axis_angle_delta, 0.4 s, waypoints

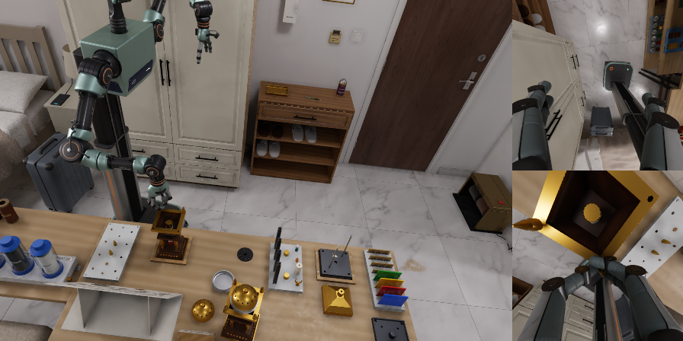R 399 -441 229, 0 0 -100, -68 -73 0, 0, tips 0 -7 144, 12 -3 141, -12 11 146. L 314 326 581, 0 0 -100, 0 -100 0, 126, tips 0 75 145, 12 -74 147, -12 -74 147. Base. Camera 938 -1327 1377, -12 73 -67, 97 24 9

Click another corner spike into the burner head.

right position: 0.0 -0.1 0.2; rotation: -0.68 -0.65 -0.35 0.2; gripper: 0.3; thumb: 0.0 -0.5 0.0; index: 0.0 0.5 0.0; middle: 0.0 0.5 -0.1
left position: 0.0 0.0 0.0; rotation: 0.04 -1.00 0.09 0.1
base: 0.0 0.0 0.0
